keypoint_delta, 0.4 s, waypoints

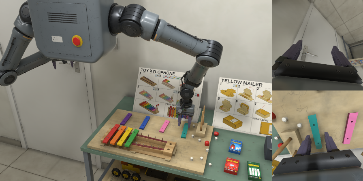R 250 874 1269, 0 100 0, -95 0 31, 44. L -476 631 1595, -12 88 46, -97 0 -24, 94. Base. Camera 944, -1 46 89, 100 3 0

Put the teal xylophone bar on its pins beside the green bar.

R508507503500501499500501499 L500500500 B500500500
